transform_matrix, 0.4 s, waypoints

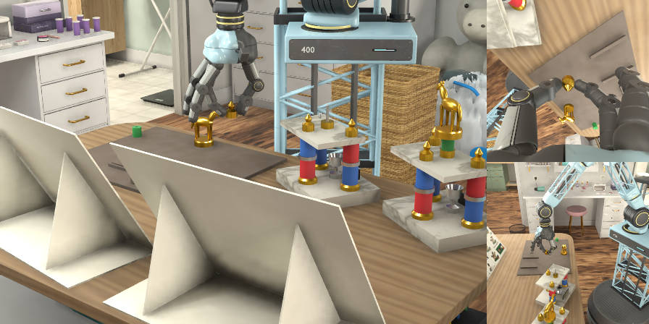R 629 -213 167, -1 -1 -100, 37 -93 0, 21, tips 0 -23 176, 30 93 176, 0 21 178, -30 94 176. Camera 2351 1 659, -94 -10 -34, -10 99 -2
matrix: 0.929 0.370 -0.010 0.629 0.369 -0.929 -0.009 -0.213 -0.013 0.004 -1.000 0.167; gripper: 0.021; thumb: 0.000 -0.023 0.176; index: 0.030 0.093 0.176; middle: 0.000 0.021 0.178; ring: -0.030 0.094 0.176

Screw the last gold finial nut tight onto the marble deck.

matrix: 0.859 0.513 -0.011 0.633 0.512 -0.859 -0.004 -0.113 -0.011 -0.002 -1.000 0.189; gripper: 0.006; thumb: 0.000 -0.017 0.174; index: 0.030 0.094 0.176; middle: 0.000 0.011 0.175
